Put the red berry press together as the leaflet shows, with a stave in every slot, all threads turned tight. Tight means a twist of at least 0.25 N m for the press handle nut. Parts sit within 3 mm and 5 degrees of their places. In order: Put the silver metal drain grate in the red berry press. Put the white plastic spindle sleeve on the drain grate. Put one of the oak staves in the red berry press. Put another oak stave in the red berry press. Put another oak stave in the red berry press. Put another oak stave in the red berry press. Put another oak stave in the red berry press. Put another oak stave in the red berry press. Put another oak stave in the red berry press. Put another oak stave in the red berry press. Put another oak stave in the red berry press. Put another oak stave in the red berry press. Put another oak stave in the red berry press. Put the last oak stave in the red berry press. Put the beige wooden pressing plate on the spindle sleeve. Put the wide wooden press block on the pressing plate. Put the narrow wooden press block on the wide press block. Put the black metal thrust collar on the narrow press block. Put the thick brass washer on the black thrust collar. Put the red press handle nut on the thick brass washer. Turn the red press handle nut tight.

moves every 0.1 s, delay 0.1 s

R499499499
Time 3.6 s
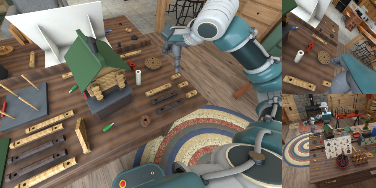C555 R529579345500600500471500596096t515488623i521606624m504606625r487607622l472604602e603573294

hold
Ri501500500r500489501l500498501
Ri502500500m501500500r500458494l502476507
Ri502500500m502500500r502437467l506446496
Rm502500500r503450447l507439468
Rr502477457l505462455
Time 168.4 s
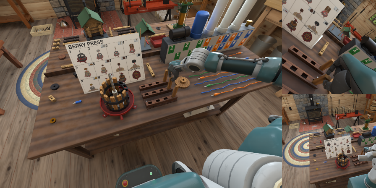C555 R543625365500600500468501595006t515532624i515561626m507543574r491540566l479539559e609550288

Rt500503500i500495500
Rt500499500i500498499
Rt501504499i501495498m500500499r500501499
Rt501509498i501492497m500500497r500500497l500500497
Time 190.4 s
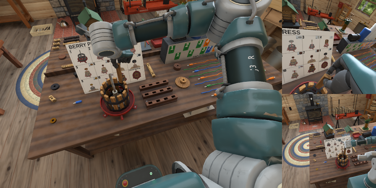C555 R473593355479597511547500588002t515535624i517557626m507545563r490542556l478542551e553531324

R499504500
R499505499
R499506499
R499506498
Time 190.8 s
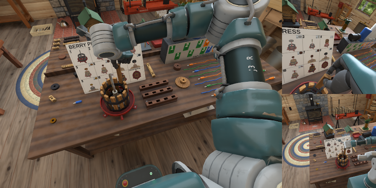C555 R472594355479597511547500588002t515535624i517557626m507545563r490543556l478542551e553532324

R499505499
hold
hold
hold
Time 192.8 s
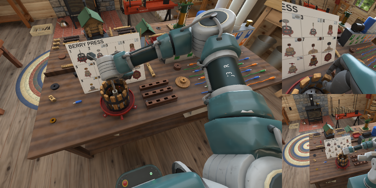C555 R472618355480597513552500586011t515529624i516564626m507545566r490540559l478540552e547544327

R509472501501498501500t500487500i500513499m500499505r500501504e516482495
R523473505501496502500t500485500i500515500r500500504l500499504
R538484509500496502500t500489500m499500502r500500502l500500502
R546499513501496502500r500500502
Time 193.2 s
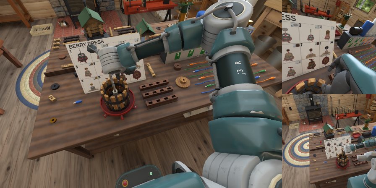C555 R477608356478597513549499587027t515518624i515577625m507543573r490540564l479539559e555538325

R548511514501496502500e553508483
R548515513501496502500e550510480
R547514512501496502500e548511477
R548515512501495502500e547513473
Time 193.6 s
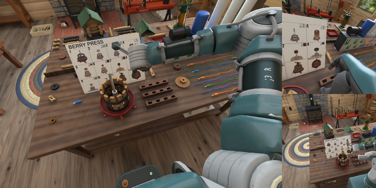C555 R496611362475596512544500590035t515512624i515581625m506543574r490540566l478539560e576541318

R549515513501495502500e543512471
R549514514501496502500
R548513513501496502500
R548514513501496502500
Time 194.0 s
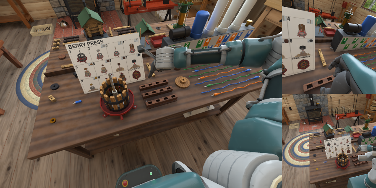C555 R516617368471595511538501592035t515512624i515581625m506543574r490540566l478539560e594546306

R548514513501496502500
R549515513501496502500e521507474
R549514513501496502500
R548513513501496503500
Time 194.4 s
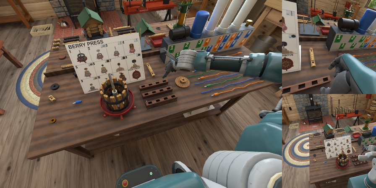C555 R537624374467594510532501595035t515512624i515581625m506543574r490540566l478539560e605550294

R548514513501496502500
R548514513501496502500
R546517513501496502500
R542523511501496502500
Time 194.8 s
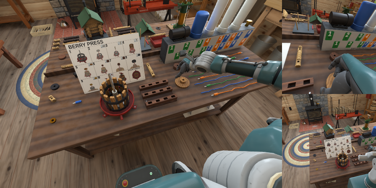C555 R557630380463593509526501597035t515512624i515581625m506543574r490540566l478539560e610553286

R532527508501496501500
R518526505501497501500
R506520501
R500510499
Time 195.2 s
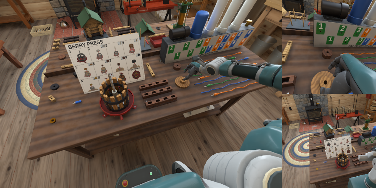C555 R571640384460591507521501598035t515512624i515581625m506543574r490540566l478539560e609555288

hold
hold
hold
hold
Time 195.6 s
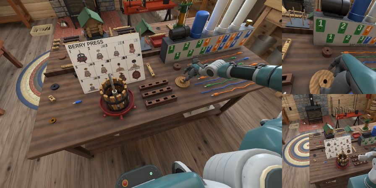C555 R571643384460591507521501598035t515512624i515581625m506543574r490540566l478539560e608555289

hold
R497499497
R496499496
R497499497
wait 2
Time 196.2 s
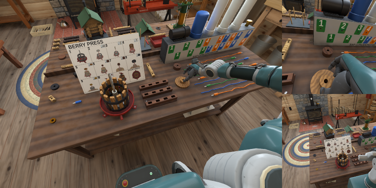C555 R571643384460591507521501598035t515512624i515581625m506543574r490540566l478539560e608555289

R498508497501500500500
R499515497t500504500i500497500e496509505
R499518497t500507500i500495500e496512505
R499515498500500499500i500495500e497512503
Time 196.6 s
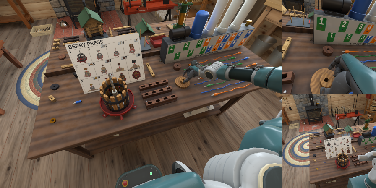C555 R571646383460591508521500598035t515513624i515581625m506543574r490540566l478539560e608557290

R498509498t500504500i500495500e497506504
Rt500503500i500496500e498503503
Rt500503500i500495500
Rt500504500i500496500
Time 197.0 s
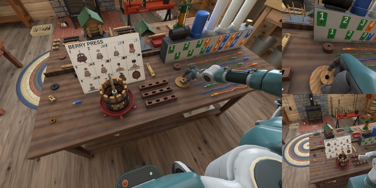C555 R571651383461592508520500598025t515519624i515575625m506543574r490540566l478539560e607560290

Rt500504500i500496500
Rt500504500i500496500
Rt500501500i500499500
Rt500507499i500493499m500500499r500500499l500500499
Rt501513497i501487497m501500497r500500497l501500497
Rt501517496i502483496
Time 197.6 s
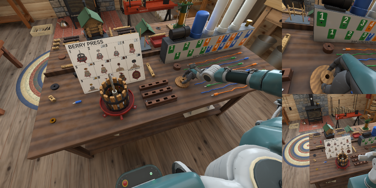C555 R571651383461592508521500598020t515523624i515571625m506543573r490540565l478539559e607560290

R498497497m500500497r500500497
R494487496501499500500t501517496i502482496m500500497r500500497l501500498
R489476494501498500500m500500497l500500498
R476470489500496500500m500500497r500500497l500500498
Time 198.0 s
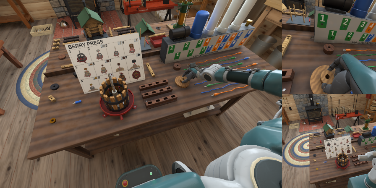C555 R570648383461592508520500598018t515523624i515570625m506543569r490540562l479539556e608559289

R464469484500493500500m500500497l500500498
R457470482500491500500m500500497r500501497l500501498
R457470482500491500500
R457470483500492500500m500501497r500501498l500501498
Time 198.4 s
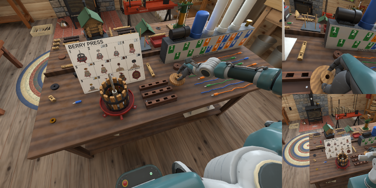C555 R556635377460592504510500600018t515523624i515570626m507543566r490541559l479540553e611557285

R457471483500492500500
R457471483500491500500e498493505
R458471482499491500500m500501499r500501499l500501499
R458470482500491500500
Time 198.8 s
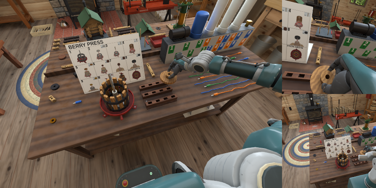C555 R538624370460592499498500600019t515523624i515570626m507544563r490541557l478541552e611556285

R457471482500491501500
R457470483500491501500r499501499
R458471483500491500500
R458470483500492500500
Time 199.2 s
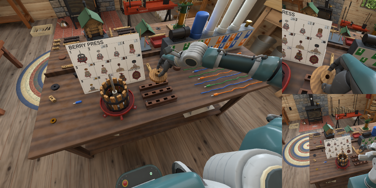C555 R521612363460592494485500599019t515523624i515570626m507545563r490542556l478542551e608553289

R458470482500492500500e486486517
R457470482500491500500
R458470483500491500500
R458471483499491500500
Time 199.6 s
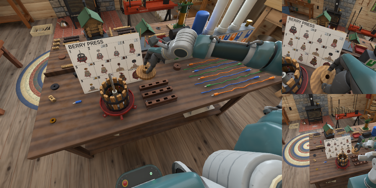C555 R503599356462592489473500596019t515523624i515570626m507545563r490543556l478542551e603548296

R458471483500491500500
R458470482500492500500e477483519
R458470482500492500500e476481518
R458470482500491500500e473481518
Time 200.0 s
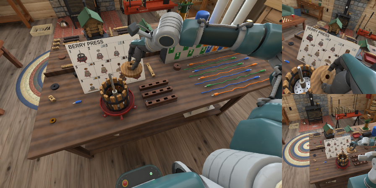C555 R486586349464592485461500592019t515523624i515570626m507545563r490543556l478542551e594542305

R458473483500491500500e472483517
R458483483500492501500
R461496484500492501500
R474511489500493500500
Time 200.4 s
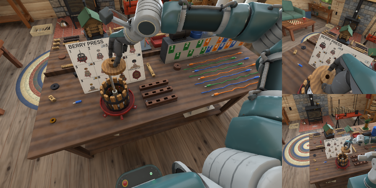C555 R469578343466592480450500587019t515523624i515570626m507545563r490543556l478542551e582534313

R489519494500495500500
R498515498
R500506498
hold
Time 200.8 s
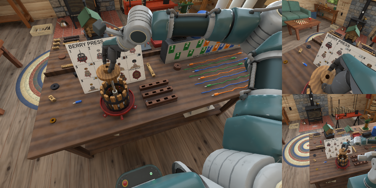C555 R465584341467592478445500584019t515523624i515570626m507545563r490543556l478542551e577536316

hold
R499499499
hold
R500500499
R500502500
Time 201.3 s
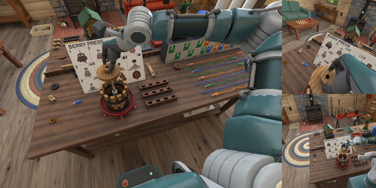C555 R465584341467592478445500584019t515523624i515570626m507545563r490543556l478542551e577537316

R500504501
R499505500
R499506499
R499506498
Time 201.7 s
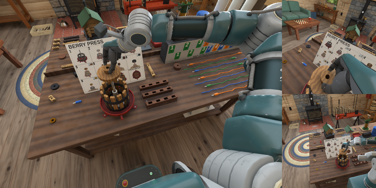C555 R465586341467592478445500584019t515523624i515570626m507545563r490543556l478542551e577537317

R499504499
R499502499
hold
hold
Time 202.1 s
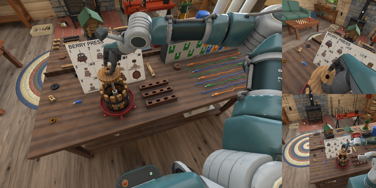C555 R465587342467592478445500584019t515523624i515570626m507545563r490543556l478542551e577538317

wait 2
R500499498
R501499499
Re501497499
hold
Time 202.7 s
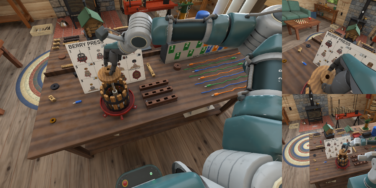C555 R465587342467592478445500584019t515523624i515570626m507545563r490543556l478542551e577538317

hold
hold
R500512498501500500500
R500524498
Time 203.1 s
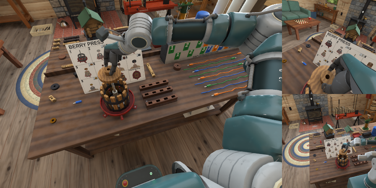C555 R465588342467592478445500584019t515523624i515570626m507545563r490543556l478542551e577538317

R500534499
R500537499
R500539499t500518496i503483495e499518503
R500537499e497517503
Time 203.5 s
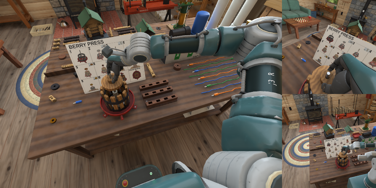C555 R465602341467592478445500584019t515523624i515570626m507545563r490543556l478542551e577544318

R500533499e499517502
R500527499t499514497i501487497e498514502
R499519499t500505499i500496499
R499511499t500499500i499501500
